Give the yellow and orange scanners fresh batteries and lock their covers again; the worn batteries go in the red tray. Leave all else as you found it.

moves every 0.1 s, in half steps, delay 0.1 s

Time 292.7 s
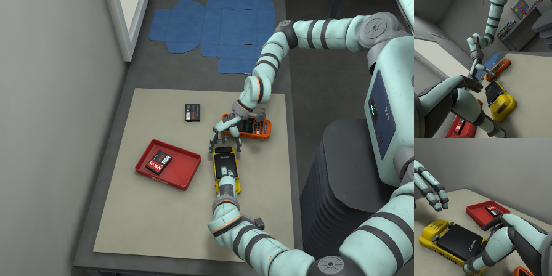C555 R507730401502587450400500496049t512498605i513580605m505537562e562697492 L507725365499592538504538408081t513511603i518411604m503410605e546650284

hold
hold
R502498500 Li500501501
Lt505496501i500498500m500499500
Lt530477501i501488495m500492499
Lt548452489i503477486m500481496
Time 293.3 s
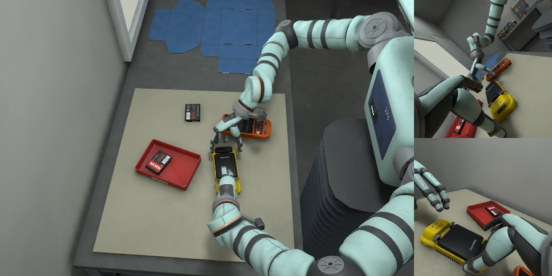C555 R507730401502587450400500496049t512498605i513580605m505537562e562697492 L507725365499592538504538408081t517508604i518410604m503410605e546650284

Lt542432472i504473480m500470487
Lt509426461i503481484m500475486
Lt489447469
Lt482473485m500492493
Lt490492497i500498498
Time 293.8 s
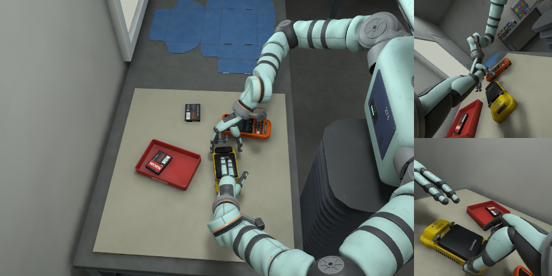C555 R507730401502587450400500496049t512498605i513580605m505537562e562697492 L507725365499592538504538408027t557420565i522384587m503377591e546650284

Lt495504505i495516512m500518511
Lt492517510i492545521m500559515
Lt484529509i494566516m501583487
Lt475536500i498555504m502565463
Lt478531494
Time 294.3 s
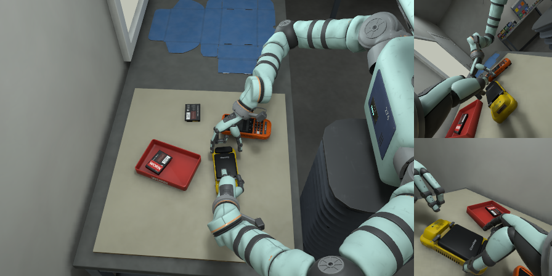C555 R507730401502587450400500496049t512498605i513580605m505537562e562697492 L507725365499592538504538408000t538436575i514440608m504449593e546650284

Lt485520496i500510498m501506483
Lt493509497i500501500m500502494
Li500499500m500500495
Ri500501500 Lt498501498
Rt500498500i500503500 Lt499501499
